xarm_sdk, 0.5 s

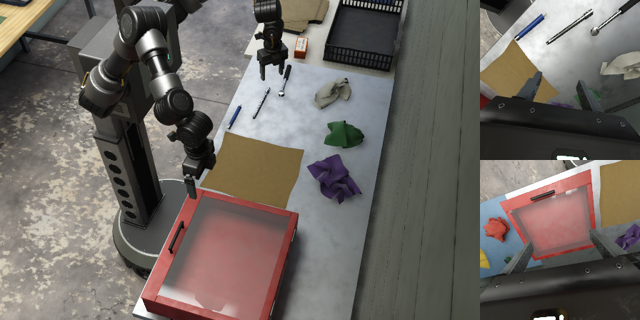R 485 -406 413, 0 0 -100, 0 100 0, 110. L 470 271 253, 0 0 -100, 71 71 0, 68. Base. Camera 928 -1167 1545, -25 59 -77, 93 36 -3
right.set_servo_cartesian([484.8, -406.0, 413.3, 180.0, -0.1, -180.0])
right.set_gripper_position(850)
left.set_servo_cartesian([470.0, 270.9, 252.7, -179.8, 0.2, 135.1])
left.set_gripper_position(526)
base.move(0.0, 0.0, 0.0)

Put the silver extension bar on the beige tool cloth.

right.set_servo_cartesian([484.6, -406.5, 413.6, 180.0, 0.0, -180.0])
left.set_servo_cartesian([438.4, 308.2, 194.7, -179.8, 0.3, 116.7])
left.set_gripper_position(448)
